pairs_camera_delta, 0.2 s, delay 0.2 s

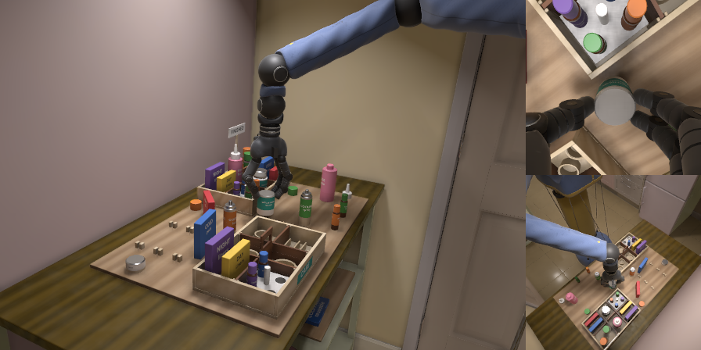R 10 50 1252, -5 94 34, 91 -9 40, 44, tips 0 -33 176, 15 33 178, -15 33 178. Base. Camera 568, 5 -94 -34

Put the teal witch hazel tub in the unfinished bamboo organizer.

position x=+13 y=-30 z=-84 rotation rx=+0.8 ry=-9.2 rz=-3.4 grip=-15 thumb thumb_x=+0 thumb_y=+10 thumb_z=-2 index index_x=+0 index_y=-7 index_z=-2 middle middle_x=+0 middle_y=-8 middle_z=-2 | base forward=+0 left=+0 turn_left=+0.0
